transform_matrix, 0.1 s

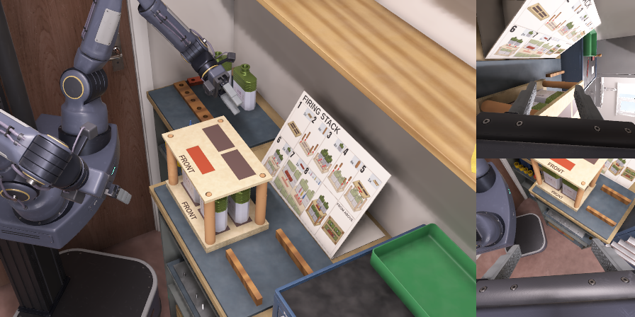R 350 -340 439, 10 53 -84, 98 -18 0, 110. L 517 251 250, 71 -53 -45, 20 -47 86, 58. Base. Camera 789 -1114 1300, -14 73 -67, 98 20 1
right matrix: 0.152 0.983 0.103 0.350 0.825 -0.184 0.535 -0.340 0.545 0.004 -0.839 0.439; gripper: 0.110
left matrix: 0.672 0.198 0.714 0.517 0.706 -0.465 -0.535 0.251 0.226 0.863 -0.452 0.250; gripper: 0.058
base: 0.000 0.000 0.000

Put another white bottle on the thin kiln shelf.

right matrix: 0.154 0.983 0.104 0.349 0.824 -0.186 0.535 -0.339 0.545 0.004 -0.838 0.440
left matrix: 0.548 0.307 0.778 0.530 0.789 -0.499 -0.359 0.271 0.278 0.811 -0.515 0.259
